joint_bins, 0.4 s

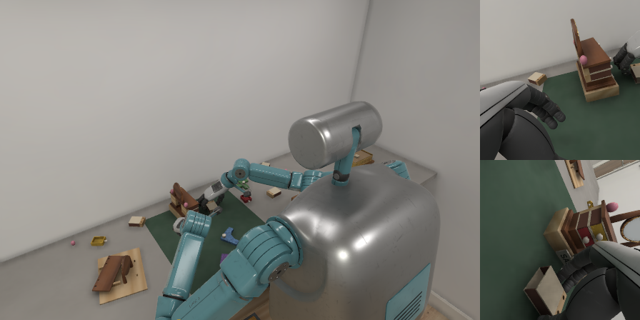R joints 66 2 -54 64 47 -56 -43, 637 51 17, 42 -7 -91, 17 99 0, 44, tips 15 17 124, 21 77 126, 4 76 125. L joints 21 45 -16 139 29 -88 71, 457 229 77, 13 -35 -93, -94 -35 0, 56, tips 15 -11 124, 21 -83 125, 4 -83 125. Torso joints 236. Base. Camera -259 558 844, 69 -51 -51, -59 -81 1

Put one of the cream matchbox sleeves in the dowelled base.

128 128 128 128 128 128 128 81 128 132 128 128 123 128 128 123 128 128 128 128 128 128 128 128 149 128 128 128 128 128 128 128 128 128 128 128 128 128
